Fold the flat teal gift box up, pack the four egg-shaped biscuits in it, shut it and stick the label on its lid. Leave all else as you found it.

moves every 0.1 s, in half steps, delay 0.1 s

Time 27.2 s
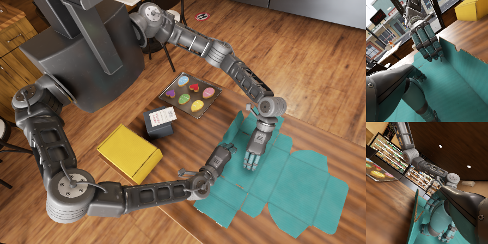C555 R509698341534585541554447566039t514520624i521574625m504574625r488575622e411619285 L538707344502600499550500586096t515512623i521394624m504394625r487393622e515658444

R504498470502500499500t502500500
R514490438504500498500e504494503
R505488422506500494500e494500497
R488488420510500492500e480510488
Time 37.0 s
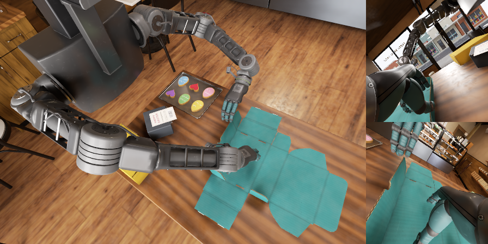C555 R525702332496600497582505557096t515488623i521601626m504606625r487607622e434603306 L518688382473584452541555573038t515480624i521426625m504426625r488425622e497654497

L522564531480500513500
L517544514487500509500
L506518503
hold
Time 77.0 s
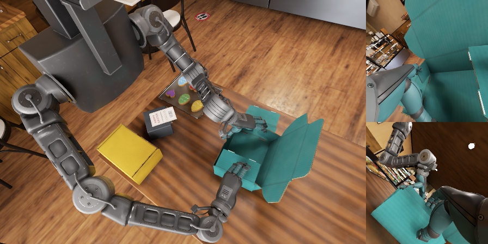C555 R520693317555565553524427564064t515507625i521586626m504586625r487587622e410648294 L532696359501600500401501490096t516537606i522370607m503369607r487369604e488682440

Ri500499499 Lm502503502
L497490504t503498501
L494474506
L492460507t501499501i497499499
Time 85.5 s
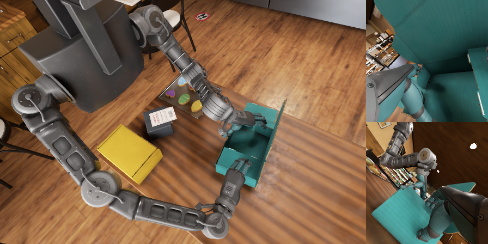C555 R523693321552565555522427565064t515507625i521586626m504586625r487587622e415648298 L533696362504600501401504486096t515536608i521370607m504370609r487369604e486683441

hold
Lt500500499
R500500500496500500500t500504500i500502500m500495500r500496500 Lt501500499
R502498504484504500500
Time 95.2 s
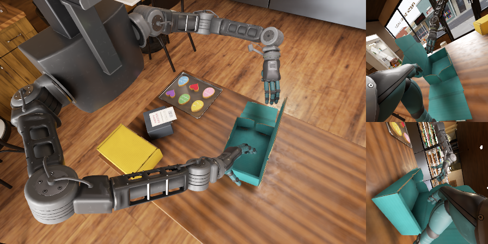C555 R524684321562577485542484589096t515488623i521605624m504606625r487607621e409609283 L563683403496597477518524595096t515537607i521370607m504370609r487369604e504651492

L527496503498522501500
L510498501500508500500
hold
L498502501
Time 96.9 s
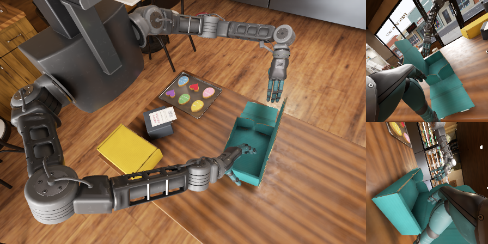C555 R524684321562577485542484589096t515488623i521605624m504606625r487607621e409609283 L566682403493597477527524593096t515512623i521395624m504393625r488393622e507651487

Re508482507
hold
Re508480507
hold
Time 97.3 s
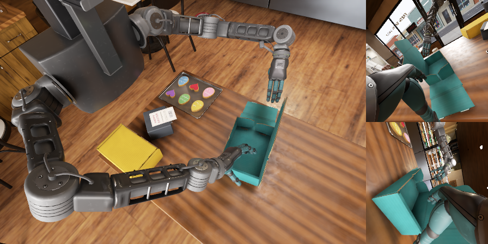C555 R524684321562577485542484589096t515488623i521605624m504606625r487607621e411605284 L566683403493597477527524593096t515513623i521395624m504393625r488393622e508651487

Re511484508
R500502500
Re509482509
hold
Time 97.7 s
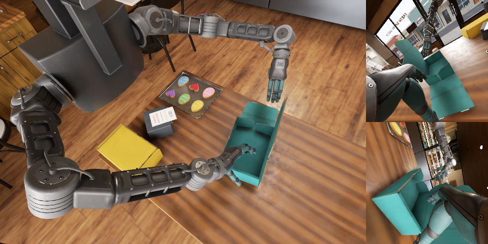C555 R524684321562577485542484589096t515488623i521605624m504606625r487607621e412602285 L566683403493597477527524593096t515513623i521394624m504393625r488393622e507651487

Re513480511
hold
Re511478512
Re515478515
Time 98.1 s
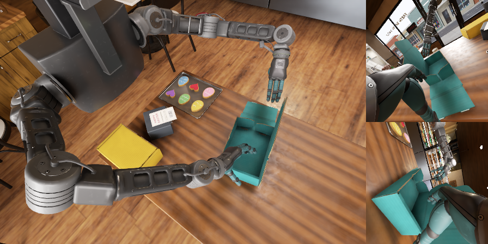C555 R524684321562577485542484590096t515488623i521605624m504606625r487607621e414599287 L566682403493597477527524593096t515513623i521394624m504393625r488393622e507651487

Re516476516
R501500502e518474520
Re521468525
R496498505500504504500e513470520 L500502500t500487501i500512501m500509500r500508500
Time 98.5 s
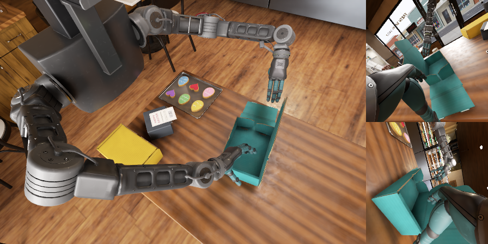C555 R524684321562577485542485590096t515488623i521605624m504606625r487607621e418593292 L566683403493597477527524593096t515513623i521394624m504393625r488393622e507651487

R479490516502514512500e485482494 L500510500t500483501i500516501m500512500r500512500
R464484531506524519500 L500518500t500485501i500513501m500512500r500512500
R461476542508528523500e447546449 L497520499t500487500i500512500m500512500r500512500
R471474548508528523500 L498520501t500487500i500512500m500512500r500512500
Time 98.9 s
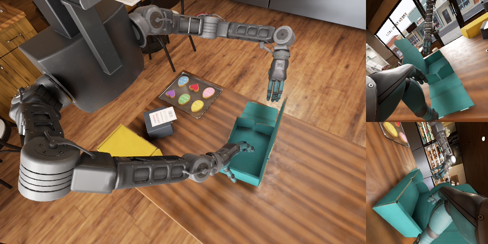C555 R519682325552583480554487583096t515488623i521605624m504606625r487607621e412595287 L566685403493597477527524593072t515496624i521410626m504406625r488406622e507652487

R486470549508528523500 L501520502t500488500i500510500m500512500r500512500
R503476551510530522500 L503520501t500491500m500512500r500512500
R518494549512530521500 L502520499t500498500i500505500m500505500r500505500
R530516543512530521500 L500520500t500498500i500504500m500505500r500505500
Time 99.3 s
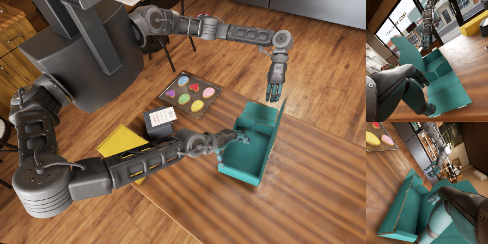C555 R517677336533592477572492569096t515488623i521605624m504606625r487607621e414601287 L566689403493597477527524593045t515482624i521422626m504422625r488421622e506653486

R535532531513528520500 L498520501t501497499i500504499m500502499r500503500
R536544517515528519500 L500520500t500501500i500501500m500501500r500501500
R534550504516530516500 L500520500t500494499i500505499m500502499r500502500
R531554499516530516500 L500520500t500501500i500499500m500501500r500501500
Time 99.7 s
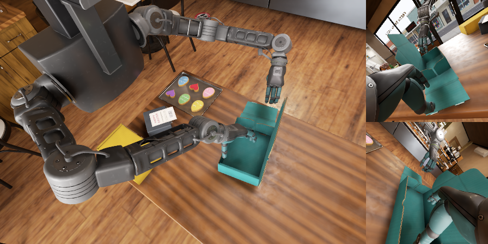C555 R523685341514597481586497552096t515488623i521605624m504606625r487607621e424607294 L566693403493597477527524593041t515481624i521426625m504424625r488424622e506655485

R529556495516528516500 L500518500t500494500i500503500m500502500
R527556492518528515500 L500518500t500502501i500498501
R528556489519530514500 L500518500
R523556488517526511500 L500520500i500498500
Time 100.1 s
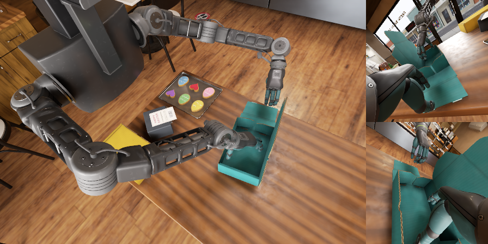C555 R529697341499600492595503532096t515488623i521605624m504606625r487607621e430617300 L566697404493597477527524593037t515478624i521427626m504426625r488425622e505656485

R512550493510514506500 L500520500
R504542498 L500518500
R497532499e504510507
R493526499
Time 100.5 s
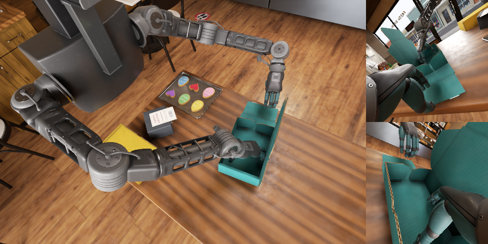C555 R531706340495600499597505524096t515488623i521605624m504606625r487607621e431623303 L566701403493597477527524593039t515480625i521426625m504426625r488425622e505657484

R490528499
R487532498m500501501
R486532499 L498502501
Rm500502502
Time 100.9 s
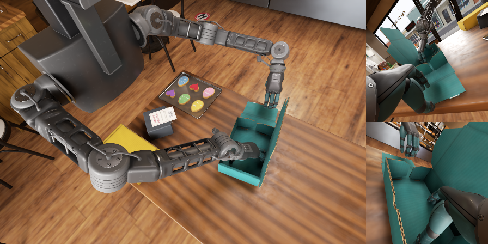C555 R531707340499600500597501524096t515488623i521605624m504605624r487607622e430624302 L566701403493597477527524593039t515480625i521426625m504426625r488425622e505657484

hold
hold
Rm499502503
hold
Rm499503503 L497498504
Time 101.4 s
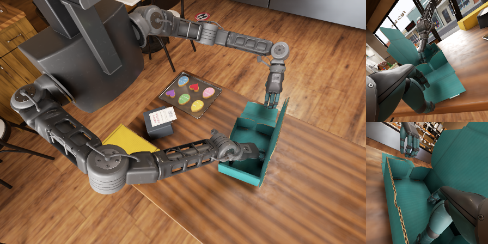C555 R531708340501600500597499524096t515488623i521605624m505605624r487607621e430624302 L566701403493597477527524593039t515480625i521426625m504426625r488425622e505657484

hold
L497500504
Rm498504502
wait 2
R481530494496504514500 L497500495500504500500
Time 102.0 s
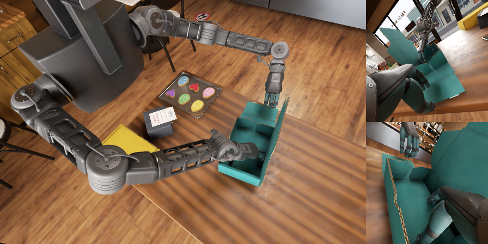C555 R531707340501600500597499524096t515488623i521605624m504605625r487607621e430623302 L566701403493597477527524593039t515480625i521426625m504426625r488425622e505657484

R474530489497506515500m498505502 L495500487500506500500
R466530484499510514500 L492500477500508500500
R459528479499512514500m497500502 L491502471500510500500
R457528476496512514500m496494502 L491500466500510500500
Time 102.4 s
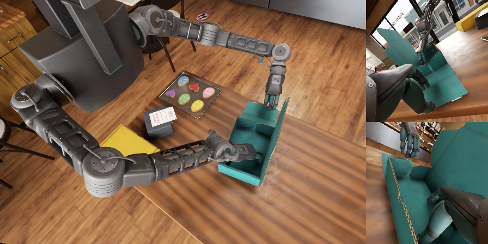C555 R527708338501600501598499520096t515488623i521606624m506619624r487607621e427622298 L565701399492597477533524591039t515480625i521426625m504426625r488425622e506658480

R458524473496512514500m495490503 L491500466500510500500
R461524478497512511500m496486504 L491502475500508500500
R467524482t499498500m496482505 L491504484
R475524488499506510500m497479505 L493502492
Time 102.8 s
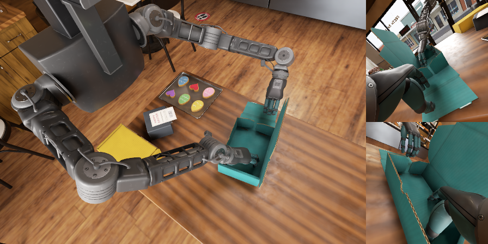C555 R522708335500600500599500514096t515489623i521607624m504621623r487607621e424621295 L564701394491597478538524589039t515480625i521426625m504426625r488425622e508659475

Rt499498499m498477505
Ri499498501m499475504
Rm499474503 L494502501
Rm500474503
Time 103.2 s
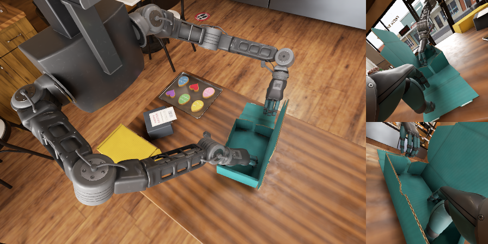C555 R522708335500600500599500513096t515487622i521605624m502612623r487607621e423621294 L564701393491597478538524589039t515480625i521426625m504426625r488425622e508659475

Rt500501500m500475503 L496506509500498500500
Rt500502501m500477504 L500522534500486500500
Rt500501501i500501500m500478504 L502534549500480500500
Rm500480503 L497534536501486502500
